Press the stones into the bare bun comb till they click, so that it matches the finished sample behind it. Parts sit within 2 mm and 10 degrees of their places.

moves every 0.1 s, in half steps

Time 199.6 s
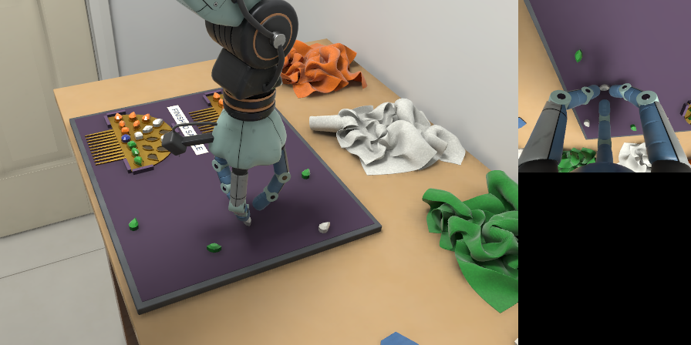C539 R501626382500600500522500598016t500484646i514508646m486508646e449504343

R500526500
R500518500
R500512500
hold
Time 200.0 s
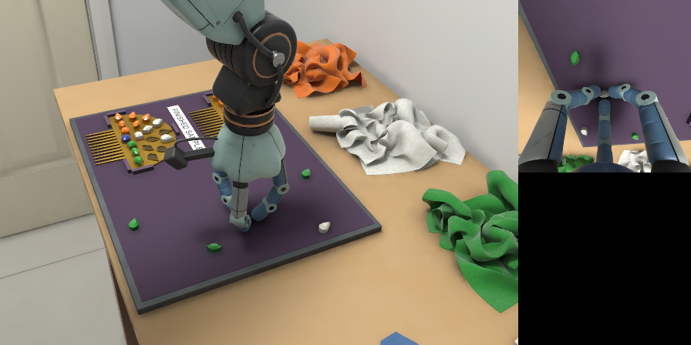C539 R501630382500600500521500598015t500484646i513508645m487507645e451507344

hold
Rt500503501i498499501m502499501
hold
Rt500503501m502499501
Rt500505500i497498500m504498500
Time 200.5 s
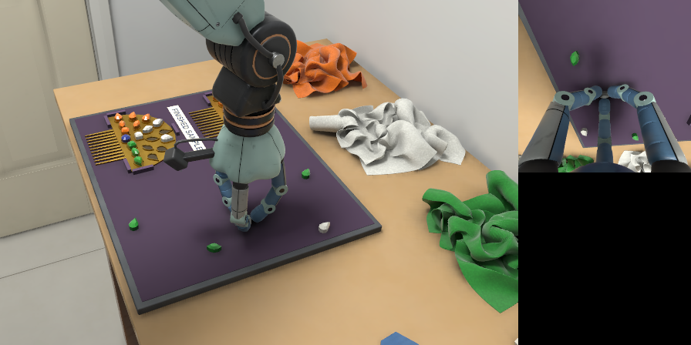C539 R501630382500600500521500598010t500488647i511507647m488507647e451507344

Rt500505500i496498500m504498500
Rt500501500i500499500m501500500
Rt500502498i497498498m503498498
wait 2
Ri498499499
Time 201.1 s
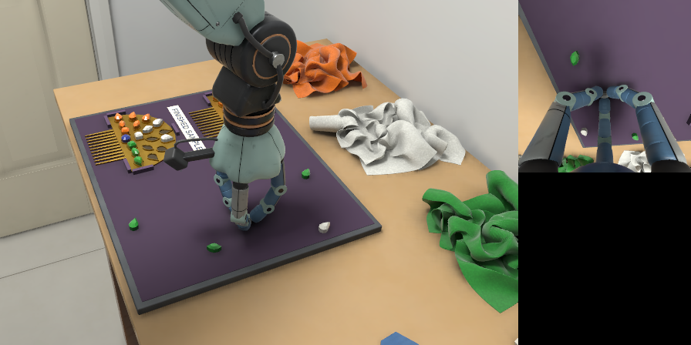C539 R501630382500600500521500598009t500488647i511506646m489506647e451507344

hold
hold
R500494500
R500486500
R497476503500506500500
